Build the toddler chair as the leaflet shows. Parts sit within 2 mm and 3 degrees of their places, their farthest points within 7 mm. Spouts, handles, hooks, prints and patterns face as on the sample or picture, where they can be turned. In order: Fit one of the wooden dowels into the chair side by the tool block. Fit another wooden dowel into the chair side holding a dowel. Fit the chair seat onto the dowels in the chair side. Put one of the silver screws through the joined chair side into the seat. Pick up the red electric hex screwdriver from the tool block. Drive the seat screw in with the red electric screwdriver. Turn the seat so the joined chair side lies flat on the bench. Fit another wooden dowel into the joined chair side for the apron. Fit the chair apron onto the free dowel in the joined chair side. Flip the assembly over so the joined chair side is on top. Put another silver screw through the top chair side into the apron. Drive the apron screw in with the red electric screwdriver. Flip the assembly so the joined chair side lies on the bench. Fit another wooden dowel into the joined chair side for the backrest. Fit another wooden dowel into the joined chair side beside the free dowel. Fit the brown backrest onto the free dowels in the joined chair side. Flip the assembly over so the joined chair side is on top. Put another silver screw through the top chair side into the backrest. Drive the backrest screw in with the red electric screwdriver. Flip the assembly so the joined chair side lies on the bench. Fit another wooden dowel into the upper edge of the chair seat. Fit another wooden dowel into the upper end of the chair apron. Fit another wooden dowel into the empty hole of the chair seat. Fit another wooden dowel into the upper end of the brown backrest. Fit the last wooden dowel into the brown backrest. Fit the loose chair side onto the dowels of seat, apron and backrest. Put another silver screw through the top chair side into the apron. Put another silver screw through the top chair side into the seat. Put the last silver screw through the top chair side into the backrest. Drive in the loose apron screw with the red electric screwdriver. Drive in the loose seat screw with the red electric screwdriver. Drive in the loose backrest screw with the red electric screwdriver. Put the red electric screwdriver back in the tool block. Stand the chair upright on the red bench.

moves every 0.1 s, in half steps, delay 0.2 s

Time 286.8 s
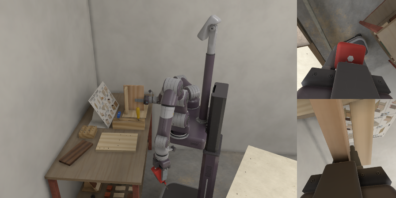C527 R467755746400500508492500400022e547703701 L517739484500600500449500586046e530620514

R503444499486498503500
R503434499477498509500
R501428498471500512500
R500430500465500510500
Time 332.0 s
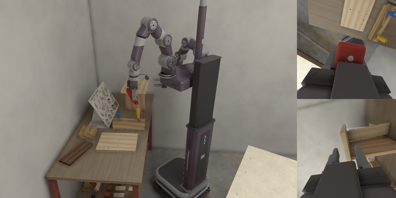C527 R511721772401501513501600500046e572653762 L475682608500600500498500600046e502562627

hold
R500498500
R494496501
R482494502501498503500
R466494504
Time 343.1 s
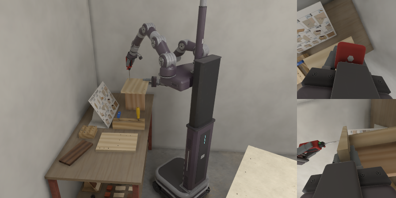C527 R486720776401500512500600501022e559655756 L454678774470590530567497574046e500584708

L499506497
L498506496
hold
hold
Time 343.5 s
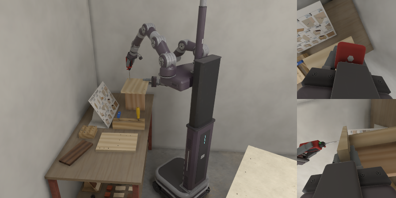C527 R486720776401500512500600501022e559655756 L454679774470591530566497575046e500585708

L501502496498502503500
L501502496
hold
hold
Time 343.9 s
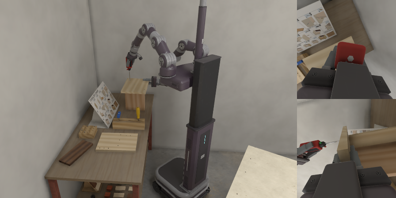C527 R486720776401500511500600501022e559655756 L454679774470591530566497575046e500585708

hold
hold
hold
hold
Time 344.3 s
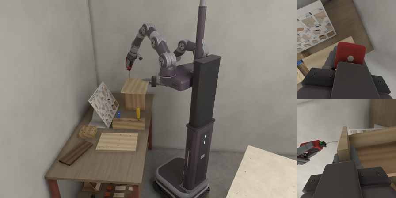C527 R486720776401500511500600501022e559655756 L454680774470591530566497575046e500585708

hold
hold
hold
hold
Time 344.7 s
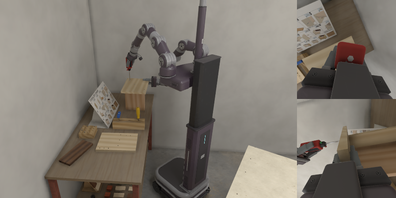C527 R486720776401500511500600501022e559655756 L454680774470591530566497575046e500585708

hold
hold
hold
hold
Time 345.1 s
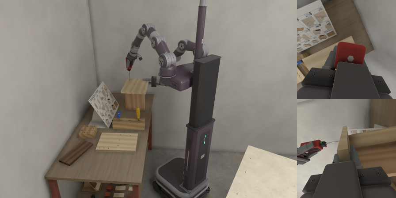C527 R486720776401500511500600501022e559655756 L454681774470591530566497575046e500585708

hold
hold
L499494497
hold
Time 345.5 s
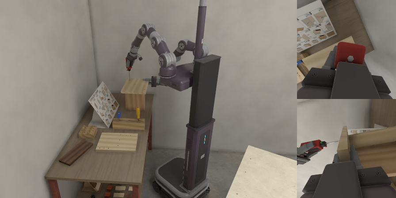C527 R486720776401500511500600501022e559655756 L454681773470591530566497575046e500585708

hold
L499494497
hold
L499496497
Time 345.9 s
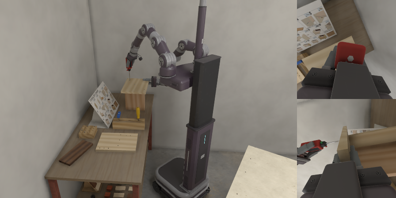C527 R486720776401500511500600501022e559655756 L454681774471591530566497575046e500586708

hold
L501496496
L501498496
hold
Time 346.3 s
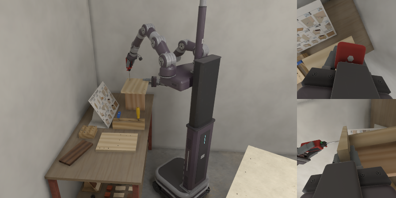C527 R486720776401500511500600501022e559655756 L454681774471591530566497575046e500586708

hold
L499500497
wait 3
L498502496
hold
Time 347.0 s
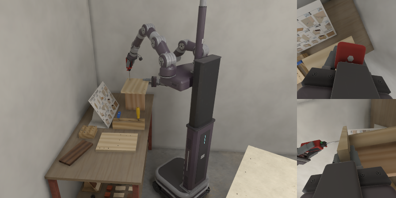C527 R486720776401500511500600501022e559655756 L454681774470591530566497575046e500586708

L501504496
hold
hold
L498506496
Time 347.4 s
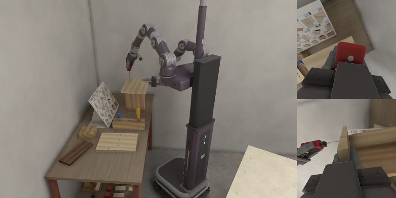C527 R486720776401500511500600501022e559655756 L454681774470591530566497575046e500586708

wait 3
L498508496
hold
L499510494
hold
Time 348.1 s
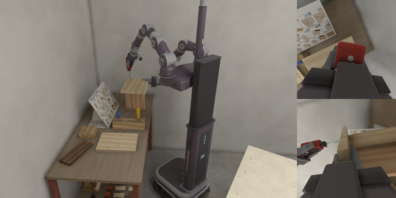C527 R486720776401500512500600501022e559655756 L454681774470591530566497575046e500586709

hold
L498512496
hold
hold
L499514494
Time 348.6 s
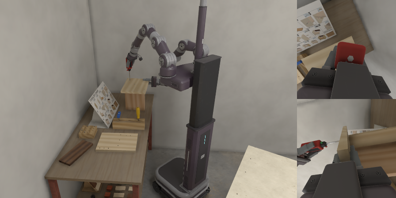C527 R486720776401500512500600501022e559655756 L454681774470590531566496575046e500586709

hold
L499514494
hold
L499516494
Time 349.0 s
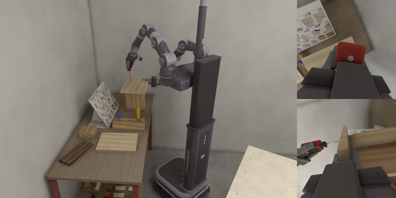C527 R486720776401500512500600501022e558655756 L454681774470590531566496575046e500586709

hold
L499516494
hold
L499518494
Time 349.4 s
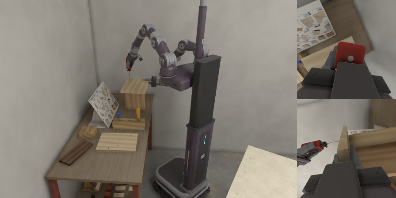C527 R486720776401500513500600501022e558655756 L454681774470590531566496575046e500586709

hold
hold
hold
L499518494
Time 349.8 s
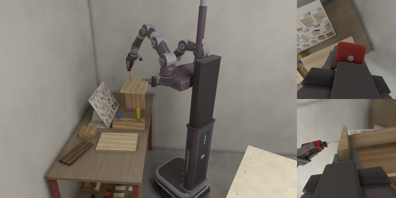C527 R486720776401500513500600500022e558655756 L454682774470590531566496575046e500586709

hold
L497520493
hold
hold
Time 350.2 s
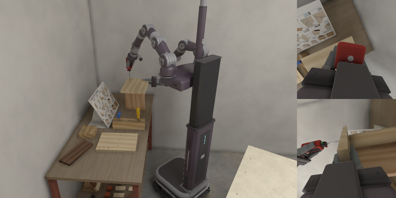C527 R486720776401500513500600501022e558655756 L454682774470590531566496575046e500587709

L499522494
hold
hold
L497522493
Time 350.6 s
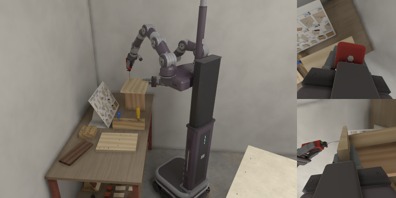C527 R486720776401500513500600501022e558655756 L454682774470590531566496575046e500587709

hold
hold
hold
hold
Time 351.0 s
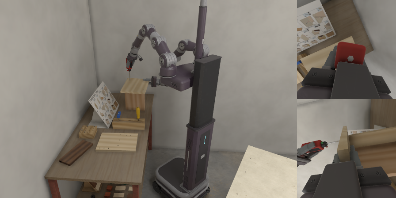C527 R486720776401500513500600501022e558655756 L454682774470590531566496575046e500587709

hold
L499522494
hold
hold
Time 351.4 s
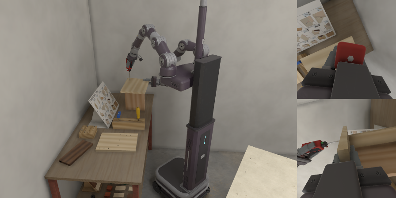C527 R486720776401500513500600500022e558655756 L454682774470590531566496575046e499587709

hold
hold
hold
hold
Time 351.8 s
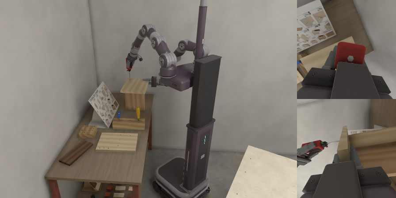C527 R486720776401500513500600500022e558655756 L454682774470590531565496576046e500587709

hold
hold
hold
hold
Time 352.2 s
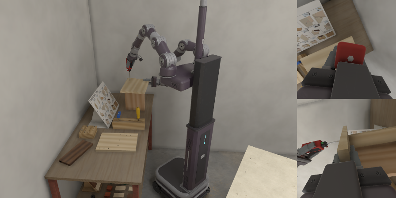C527 R486721776401500513500600500022e558655755 L454682774470590531566496575046e500587709

hold
hold
L498518492
hold
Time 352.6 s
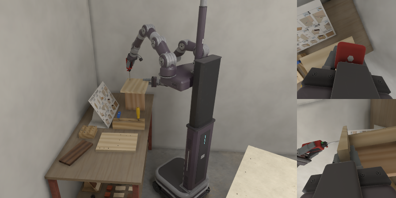C527 R486721776401500513500600500022e558655755 L454682774470590531565496576046e500587709

hold
L498516492
hold
L498514492
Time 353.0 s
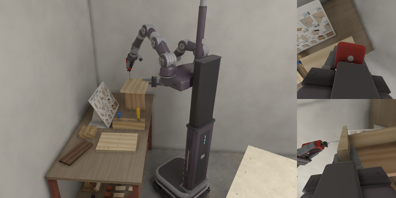C527 R486721776401500513500600500022e558655756 L454682774470590531566496575046e500587709

hold
L498514492
L498512492
hold
hold
L500510493
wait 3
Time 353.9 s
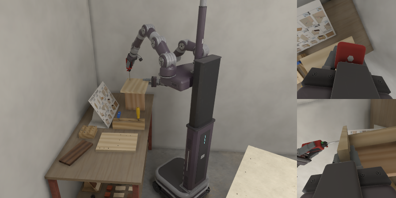C527 R486720776401500513500600500022e558655756 L454682774470590531566496575046e500587709

hold
L500508493
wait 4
L500510493
hold
hold
L500512493
hold
hold
L500514493
hold
hold
L500516493
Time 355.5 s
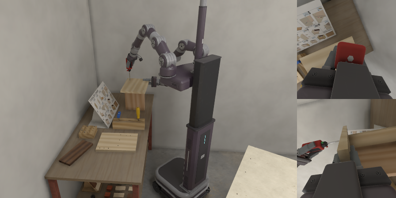C527 R486721776401500513500600500022e558655756 L454682774470590531565496576046e500587709

hold
hold
L498518492
hold
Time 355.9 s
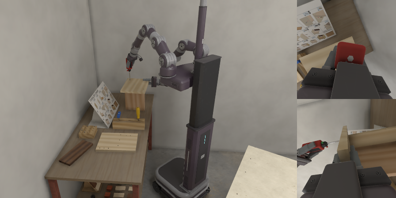C527 R486721776401500513500600500022e558655755 L454682774470590531564496576046e500587709

hold
hold
L498520492
hold
L498522492
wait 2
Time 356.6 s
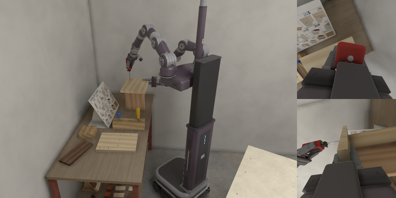C527 R486721776401500513500600500022e558655755 L454682774470590531565496576046e499587709

L498524492
hold
hold
L498526492
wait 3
L497528491
hold
L499530490
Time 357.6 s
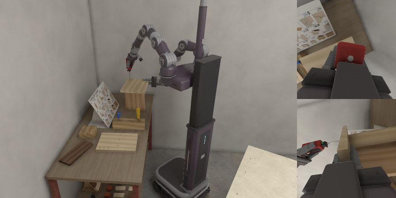C527 R486721776401500513500600500022e558655755 L454682775470590531565496576046e499587709

hold
hold
L497532491
hold
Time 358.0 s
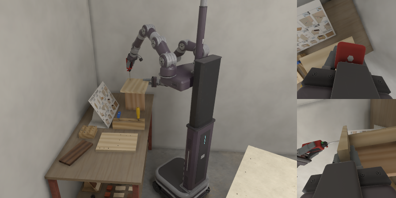C527 R486721776401500513500600500022e558655755 L454682775470590531565496576046e500587709

hold
hold
L498534489
hold
hold
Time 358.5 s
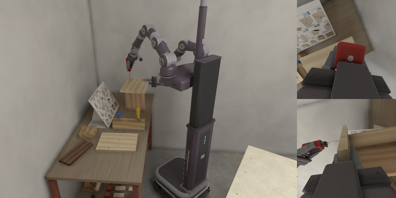C527 R486721776401500513500600500022e558655755 L454682775470590531565496575046e499587709

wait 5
L498532489
hold
hold
L498530489
hold
hold
L499528490
hold
hold
L498526489
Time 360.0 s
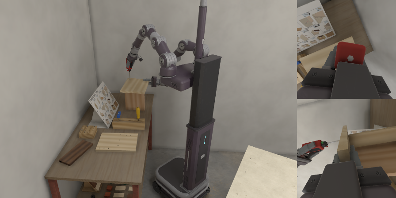C527 R486721776401500513500600500022e558655756 L454682775470590531565496575046e499587709

hold
L499524490
hold
hold
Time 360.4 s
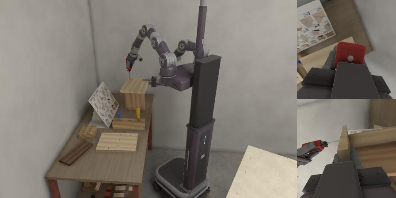C527 R486721776401500513500600500022e558655756 L454682774470590531565496576046e499587709

L498522492
hold
hold
L499520490
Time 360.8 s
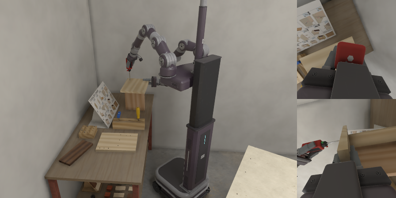C527 R486721776401500513500600500022e558655756 L454682775470590531565496576046e500587709

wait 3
L499518490
hold
hold
L500516493
hold
hold
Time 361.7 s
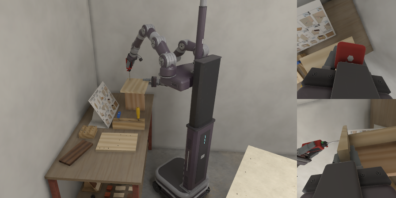C527 R486720776401500512500600500022e558655756 L454682774470590531565496576046e499587709

L501514491
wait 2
L500512493
hold
L500510493
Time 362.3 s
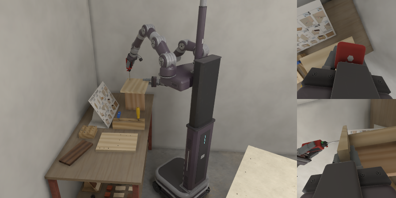C527 R486720776401500512500600500022e558655756 L454682774470590531565496576046e500587709

L501510491
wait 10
L500512493
hold
hold
L500514493
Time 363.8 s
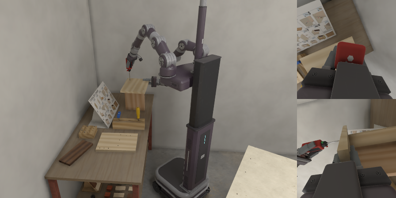C527 R486720776401500512500600500022e558655756 L454682774470590531565496576046e500587709

hold
hold
L501516491
hold
hold
L500518493
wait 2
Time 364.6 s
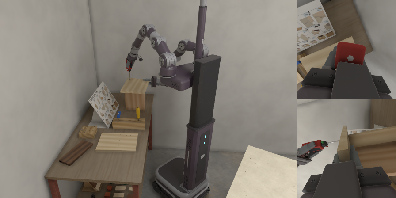C527 R486721776401500512500600500022e558655756 L454682774470590531565496576046e500587709

L498520492
hold
hold
L499522490
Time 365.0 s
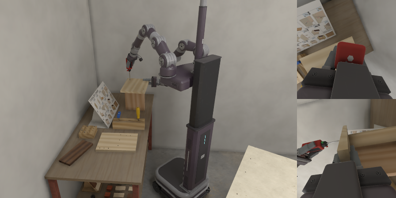C527 R486721776401500513500600500022e558655756 L454682774470590531565496576046e499587709

hold
hold
L498524492
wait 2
L499526490
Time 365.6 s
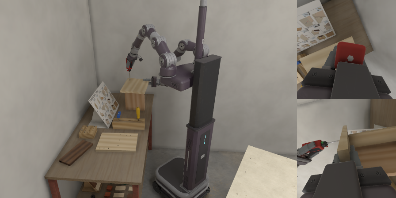C527 R486721776401500513500600500022e558655756 L454682774470590531565496575046e499587709

hold
hold
hold
L499528490
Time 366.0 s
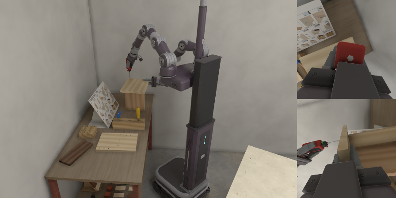C527 R486721776401500513500600500022e558655755 L454682774469590531564496577046e500587709

hold
hold
L499530490
hold
hold
L499532490
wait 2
L499534490
hold
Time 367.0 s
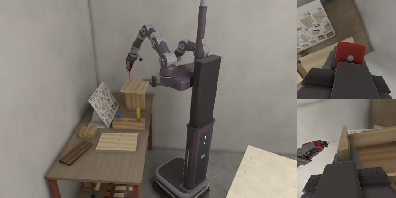C527 R486721776401500513500600499022e558655755 L454682775469590531565496576046e499588709

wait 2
L499530490
L499528490
L499520490
L501510488
L501500488
L502488489
